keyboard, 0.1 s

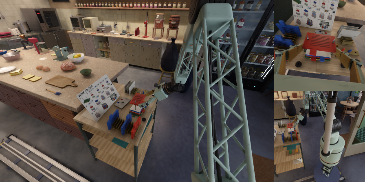R 58 682 777, -67 69 28, 39 0 92, 150. Base. Head -16 37. Camera 1666, 0 60 80, 100 0 0

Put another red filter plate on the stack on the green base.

> f17 x5
